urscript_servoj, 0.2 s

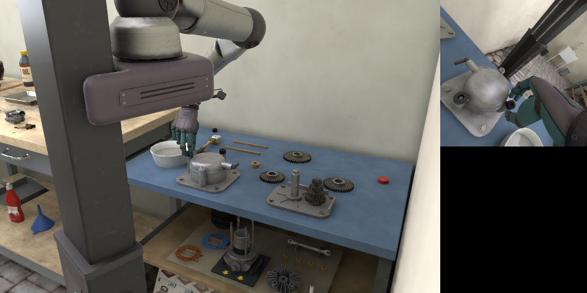R joints -13 103 60 65 116 -85 37, 353 295 89, 0 1 -100, -81 -58 0, 29, tips 15 25 124, 23 68 126, 6 69 125, -10 40 61, -22 40 55. Torso joints 949. Base. Camera -314 -638 572, 60 70 -38, 76 -65 -1
servoj([-0.2316, 1.7970, 1.0455, 1.1319, 2.0282, -1.4883, 0.6469])
rq_move(178)
set_thumb([0.015, 0.025, 0.124])
set_index([0.023, 0.068, 0.126])
set_middle([0.006, 0.069, 0.125])
set_ring([-0.010, 0.040, 0.061])
set_little([-0.022, 0.040, 0.055])
set_torso([0.949])
set_base([0.000, 0.000, 0.0000])

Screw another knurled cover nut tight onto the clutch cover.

servoj([-0.3549, 1.7459, 0.9674, 1.1977, 1.8479, -1.5522, 0.3088])
rq_move(181)
set_thumb([0.015, 0.026, 0.124])
set_middle([0.006, 0.068, 0.125])
set_ring([-0.010, 0.040, 0.065])
set_little([-0.021, 0.040, 0.057])
set_base([0.000, 0.000, -0.0001])
